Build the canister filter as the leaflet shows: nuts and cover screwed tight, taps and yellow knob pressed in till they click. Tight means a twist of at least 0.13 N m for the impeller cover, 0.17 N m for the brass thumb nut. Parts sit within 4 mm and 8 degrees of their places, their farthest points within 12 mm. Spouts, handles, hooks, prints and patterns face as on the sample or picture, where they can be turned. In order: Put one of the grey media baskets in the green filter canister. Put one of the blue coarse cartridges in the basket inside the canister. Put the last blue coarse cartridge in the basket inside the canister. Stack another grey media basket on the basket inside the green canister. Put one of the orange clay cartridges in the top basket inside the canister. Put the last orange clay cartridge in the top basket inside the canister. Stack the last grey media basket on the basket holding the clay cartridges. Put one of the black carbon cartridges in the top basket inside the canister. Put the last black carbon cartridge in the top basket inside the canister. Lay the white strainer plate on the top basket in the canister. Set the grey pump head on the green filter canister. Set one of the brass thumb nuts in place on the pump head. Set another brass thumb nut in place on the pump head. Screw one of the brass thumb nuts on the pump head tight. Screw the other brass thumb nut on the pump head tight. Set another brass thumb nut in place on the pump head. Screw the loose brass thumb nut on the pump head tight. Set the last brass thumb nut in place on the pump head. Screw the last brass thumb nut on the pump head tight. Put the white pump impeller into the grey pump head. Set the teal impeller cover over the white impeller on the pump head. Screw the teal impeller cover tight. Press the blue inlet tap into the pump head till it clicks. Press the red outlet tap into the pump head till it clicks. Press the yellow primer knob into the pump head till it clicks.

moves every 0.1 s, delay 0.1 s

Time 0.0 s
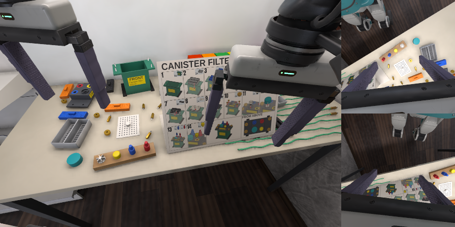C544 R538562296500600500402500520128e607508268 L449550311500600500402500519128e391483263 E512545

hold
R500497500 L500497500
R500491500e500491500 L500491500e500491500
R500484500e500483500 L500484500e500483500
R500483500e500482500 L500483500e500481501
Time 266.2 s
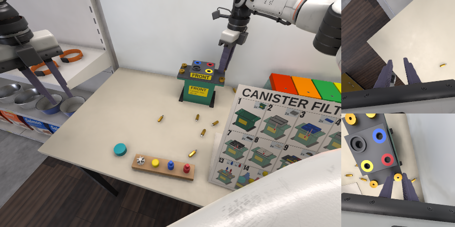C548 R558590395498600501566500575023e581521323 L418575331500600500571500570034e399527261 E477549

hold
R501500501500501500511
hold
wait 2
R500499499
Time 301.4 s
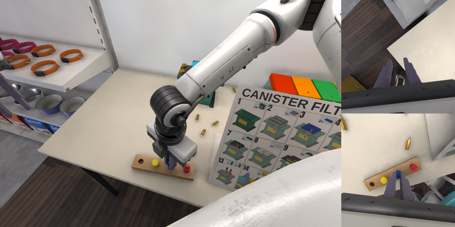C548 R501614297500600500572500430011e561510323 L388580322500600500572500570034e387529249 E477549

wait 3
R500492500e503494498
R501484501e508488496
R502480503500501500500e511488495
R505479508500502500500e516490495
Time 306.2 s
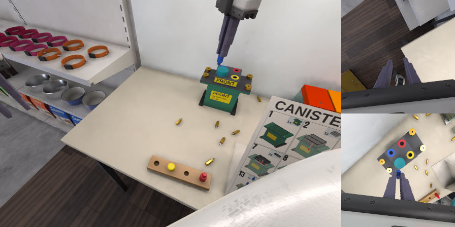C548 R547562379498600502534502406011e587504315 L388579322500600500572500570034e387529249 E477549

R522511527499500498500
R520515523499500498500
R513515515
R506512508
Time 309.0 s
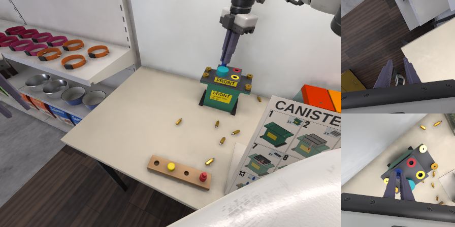C548 R556577391500600500534500406012e582513320 L388579322500600500572500570034e387529249 E477549

hold
hold
R500497501500500501510
R500497501500500501509
R500497501500500500500
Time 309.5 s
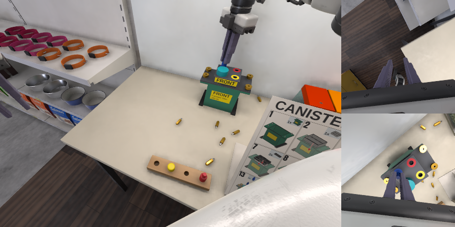C548 R556577391500600499534500406012e582513320 L388579322500600500572500570034e387529249 E477549

hold
R499499499
R500491499
R497481497500500500507
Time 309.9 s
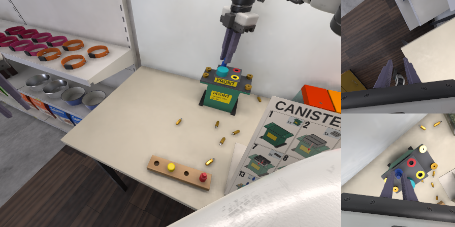C548 R556575391500600499534499406021e582512320 L388579322500600500572500570034e387529249 E477549

R486479487500498500500
R474483476500496500500e509484491
R466495469500496500500
R463505466500496500500
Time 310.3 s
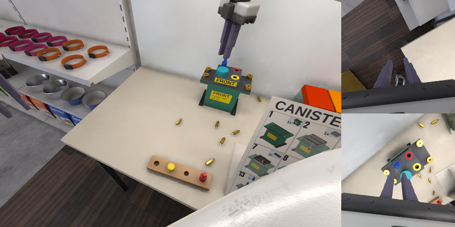C548 R548567384500600500538500407024e585506317 L388579322500600500572500570034e387529249 E477549

R462512465499496500500
R462514465499496501500
R462515465500496501500
R463516466500496501500
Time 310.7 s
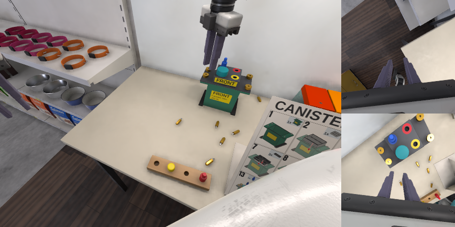C548 R532573368500600500543500410028e586505316 L388579322500600500572500570034e387529249 E477549

R463517466499496501500e489496503
R463517466499496500500
R463517466499496500500
R463518466499496501500
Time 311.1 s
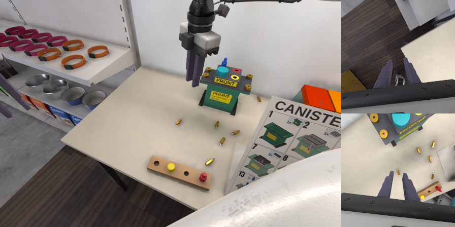C548 R516580353501600500549500413028e580504318 L388579322500600500572500570034e387529249 E477549

R464519467500496501500
R465521468500495501500
R466521469499496501500
R468519471499496500500
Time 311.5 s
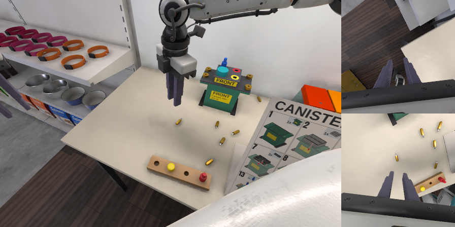C548 R500589338500600500554500416028e569505321 L388579322500600500572500570034e387529249 E477549

R476514478
R485510486500498501500
R493505494
hold
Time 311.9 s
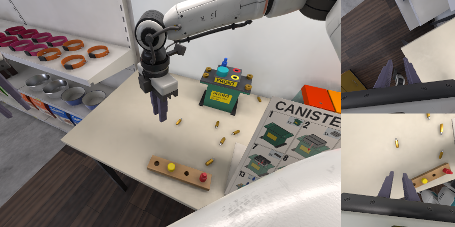C548 R491594329500600500558500418028e562506322 L388579322500600500572500570034e387529249 E477549

hold
B499500499
B493500490
B482500474
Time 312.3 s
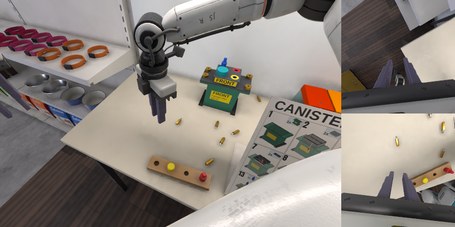C548 R491595329500600499558500418028e563506321 L388580322500600500571500570034e387529248 E477549

R502499499 L502499500 B469501457
R503498498 B460502445
L502498499 B455503439
R500500500 B456503439
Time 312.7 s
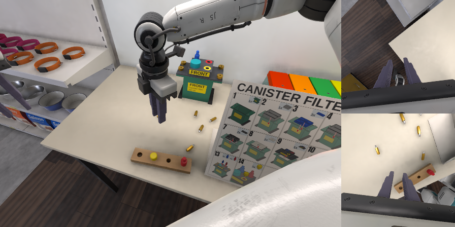C548 R491594329500600499558500418028e563506322 L388579322500600500572500570034e387529249 E477549

B461502446
B470501458
B482500474
B494500490
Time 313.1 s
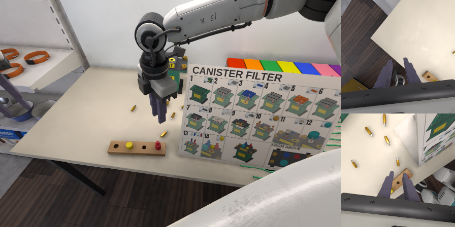C548 R491594329499600500558500418028e562506322 L388579322500600500572500570034e386529249 E477549

R498501501 L497502500
hold
hold
hold
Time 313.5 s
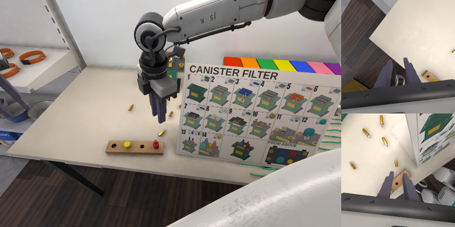C548 R491594329500600500558500418028e563506322 L388579322500600500572500570034e387529249 E477549

R500500500
hold
hold
hold
R498505493
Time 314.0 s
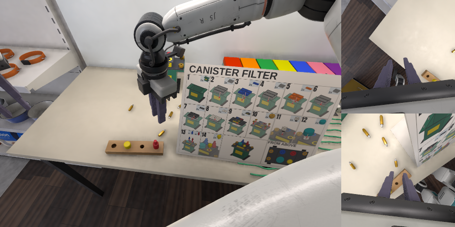C548 R491594329500600500558500418028e563506322 L388579322500600500572500570034e387529249 E477549

R496512484
R494518476
R492520473
R493517477
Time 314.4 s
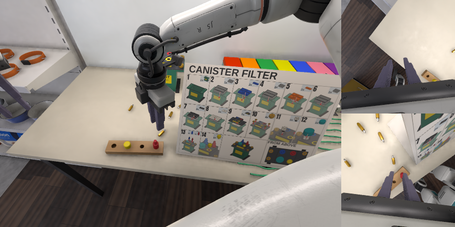C548 R489600321500600500558500418028e559507322 L388579322500600500572500570034e387529249 E477549

R496512485
R499506492500500500500
hold
hold
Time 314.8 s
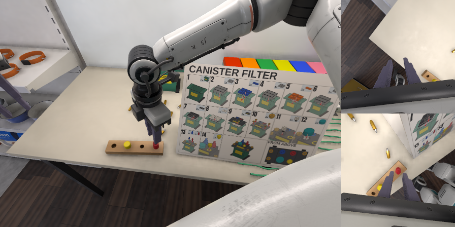C548 R487605315500600500558500418028e556508323 L388579322500600500572500570034e387529249 E477549

hold
hold
R499507501
R499515501
R500517501
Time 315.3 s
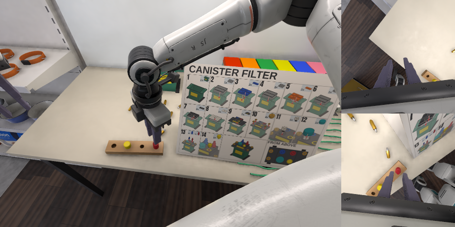C548 R487608316500600500558500418028e555509323 L388579322500600500572500570034e387529249 E477549

R500514500
R500512500
R500510500
R500506500
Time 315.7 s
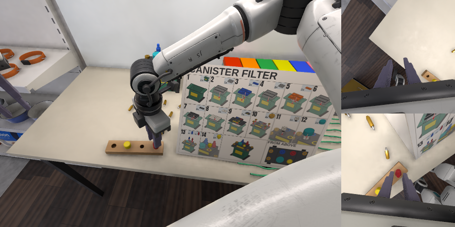C548 R487613316500600500558500418028e554512324 L388579322500600500572500570034e387529249 E477549

hold
R500500500
R500500500500500500472
hold
hold
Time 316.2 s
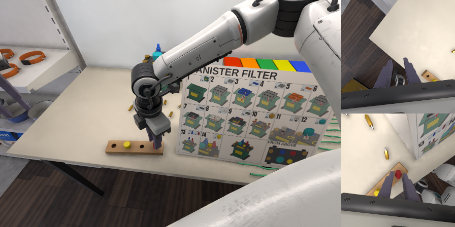C548 R487614316500600500558500418028e554513324 L388579322500600500572500570034e387529248 E477549

hold
hold
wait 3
R500492500
R500484501
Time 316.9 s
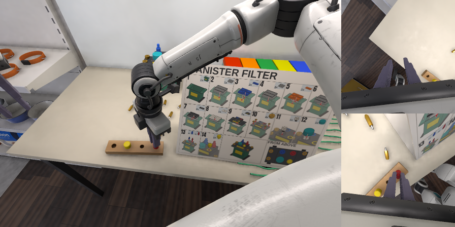C548 R487614316500600500558500418012e554512324 L388579322500600500572500570034e387529248 E477549

R500480504
R499479509499501500500
R498475523500502500500
R498474536500503500500
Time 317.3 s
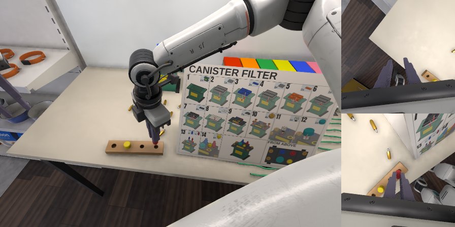C548 R487604319500600499557500418012e557508323 L388579322500600500572500570034e387529249 E477549

R498473543500503500500
R500473546500503500500
R502473546501504500500
R504474546501504500500
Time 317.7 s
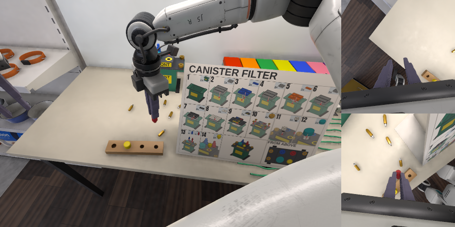C548 R486591341499600499552499415012e558508323 L388579322500600500572500570034e387529248 E477549

R507475547501503499500
R511477547501503499500
R516478546501504500500
R521479544501504500500
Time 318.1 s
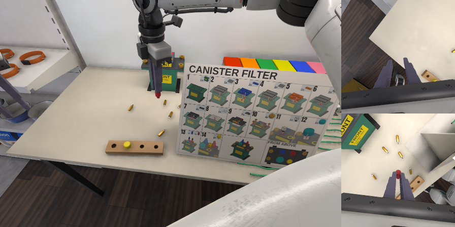C548 R491580361500600499547499412012e555508323 L388579322500600500572500570034e387529248 E477549

R527481540501503500500
R533483536501503500500
R541484530501504500500
R546485523500504499500
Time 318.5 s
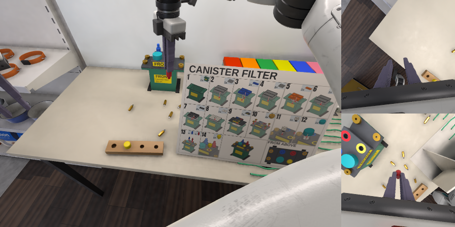C548 R503573376499600499544500410012e558509323 L388579322500600500572500570034e387529248 E477549

R549487515500503499500e525493496
R550489508500503500500
R551490501500504500500
R552490497500504499500
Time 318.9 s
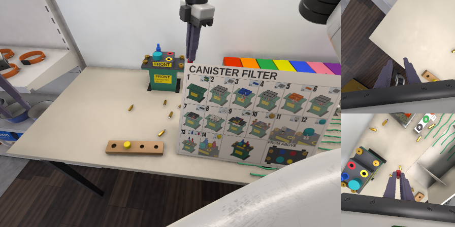C548 R527567381499600500538500407012e572506321 L388579322500600500572500570034e387529249 E477549

R553491494501503500500
R551492492501503501500
R549492491501504500500
R545493489500503500500
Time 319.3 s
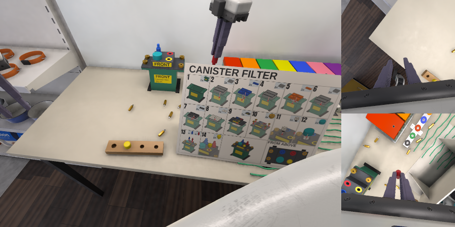C548 R547564379498600501534502406012e591506315 L388579322500600500572500570034e386529249 E477549

R533495488499502499500
R520498490498501498500
R509499494
hold
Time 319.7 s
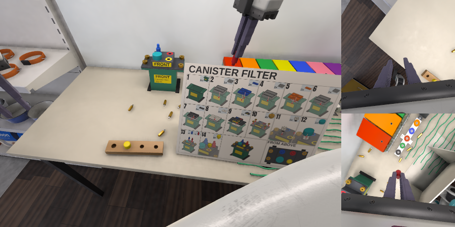C548 R560562375500600500531500405012e598507311 L388579322500600500572500570034e386529249 E477549

hold
hold
B503500505
B512500518
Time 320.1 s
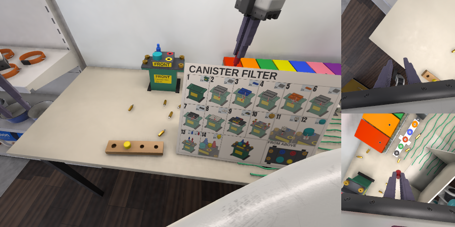C548 R560562375500600500531500405012e598507311 L388579322500600500572500570034e386529249 E477549

B525501535
R497501503499500500500 L497502501 B536502550
R496501503 B542502559
B544502562
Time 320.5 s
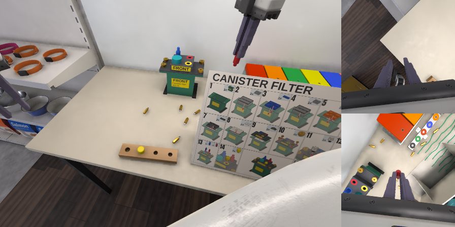C548 R560562375500600499531499405012e601507306 L387579321500600500571500570034e388529249 E477549

L500500499 B541502558
L500500499 B534502548
B523501534
L502498499 B510500516
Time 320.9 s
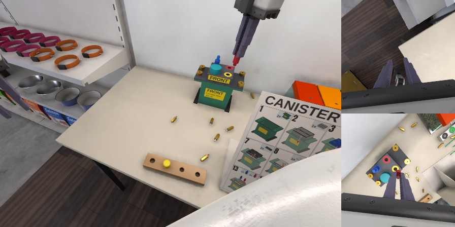C548 R560562375500600499531499405012e598507311 L388580321500600500572500570034e387529248 E477549

R504499497 L503498500
hold
R501500500
L499501500
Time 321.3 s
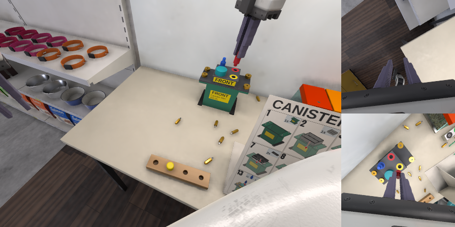C548 R560562375499600500531500405012e598507311 L388579322500600500572500570034e386529249 E477549

hold
hold
hold
hold
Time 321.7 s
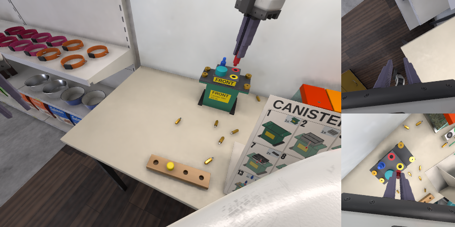C548 R560562375500600500531500405012e598507311 L388579322500600500572500570034e386529249 E477549

R502501509501500500500
R506503517502500501500
R513511521501500500500
R519517522500500499500
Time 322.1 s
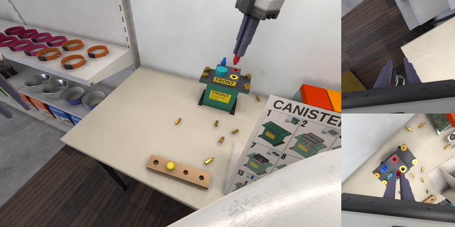C548 R563564381499600501531501405012e596508313 L388579322500600500572500570034e387529249 E477549

R516517518499500499500
R509512512
R504506506
hold
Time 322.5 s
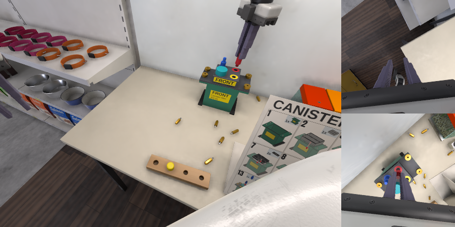C548 R568570386500600500531500405012e592511316 L388579322500600500572500570034e387529248 E477549

hold
hold
R500506500
R500512499
R500513499
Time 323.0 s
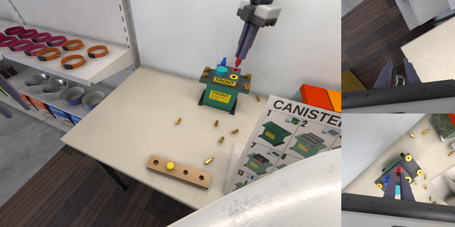C548 R568572386500600500531500405012e593512316 L388579322500600500572500570034e387529248 E477549

R500510500
R500511500
R500512500
R500513500
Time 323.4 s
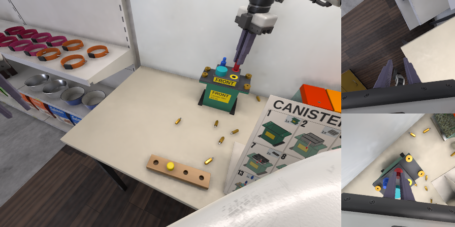C548 R568577386500600500531500405012e594514316 L388579322500600500572500570034e387529249 E477549

R500516500
R500521500
R500525500
R500525500
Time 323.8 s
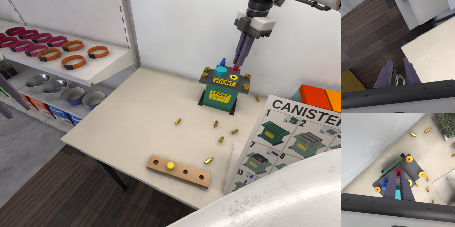C548 R568577387500600502531502405012e595514317 L388579322500600500572500570034e387530250 E477549

hold
hold
R500517500
R500509500
R500503500
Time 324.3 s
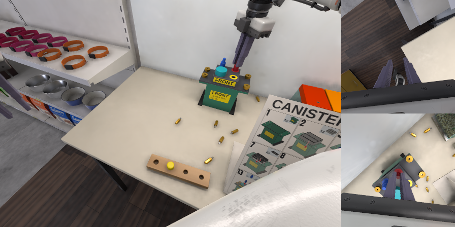C548 R568577387500600501531501405012e594514316 L388580322500600500572500570034e387530249 E477549

R499498500
R499497500
hold
hold
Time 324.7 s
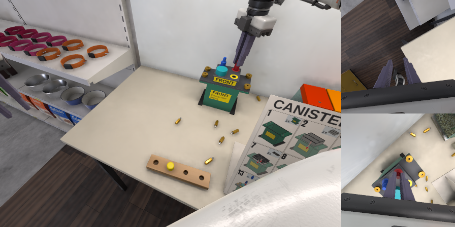C548 R568577386500600500531500405012e594514316 L388579322500600500572500570034e386529248 E477549

R499497500500500501510
R499497500500500501509
hold
hold
R501499500
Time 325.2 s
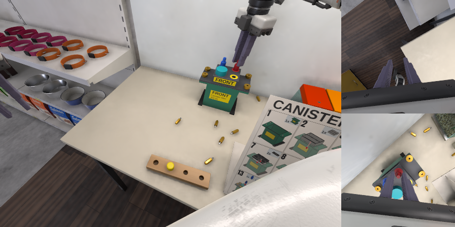C548 R568576386499600500531500405021e594514316 L388579322500600500572500570034e387529249 E477549

R501490500
R498479497500499500518
R488477484500497499500
R478482471500495499500e512488489
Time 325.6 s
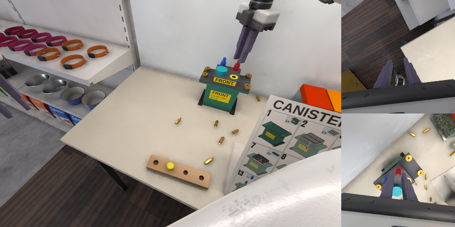C548 R567570385499600500532500405021e595511314 L388579322500600500572500570034e386529248 E477549

R472494463499494500500e516493487
R469507459499493501500e517500489
R468516458499493501500e515503491
R469519458499493500500
